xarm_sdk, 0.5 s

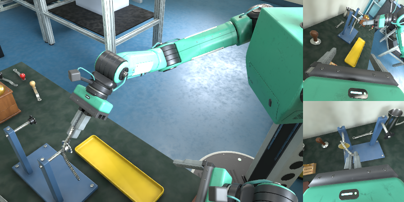R 773 164 1045, 55 49 -68, 67 -74 0, 5. L 538 366 1064, 71 -52 -46, -44 -85 29, 110. Camera 644 644 1584, -13 -73 -67, -99 13 5
right.set_servo_cartesian([772.9, 164.5, 1045.3, 179.9, -47.3, 42.2])
right.set_gripper_position(39)
left.set_servo_cartesian([538.1, 366.2, 1063.7, 147.6, -56.7, 0.9])
left.set_gripper_position(850)

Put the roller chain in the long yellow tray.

right.set_servo_cartesian([779.0, 170.0, 1155.9, 179.5, -47.9, 42.5])
right.set_gripper_position(0)
left.set_servo_cartesian([538.2, 366.3, 1063.6, 147.7, -56.8, 0.8])
